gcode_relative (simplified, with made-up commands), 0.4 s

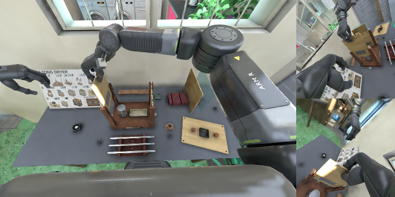R 430 224 365, 4 10 -99, 7 99 10, 1, tips 15 36 124, 24 51 125, 6 53 125, -10 43 56, -22 42 51. L 379 449 372, 12 -17 -98, -56 80 -20, 40, tips 15 -19 124, 24 -74 126, 6 -74 125, -10 -40 66, -22 -39 60. Base. Head -2 54. Camera 66 2 712, 58 -2 -81, -3 -100 0

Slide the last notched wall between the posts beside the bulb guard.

T1 G91 G1 X0.3 Y0.1 Z-56.1 A-0.1 B-0.4 C-0.1 S0.0
T2 G91 G1 X0.2 Y-0.3 Z0.0 A0.0 B0.0 C0.0 S39.6
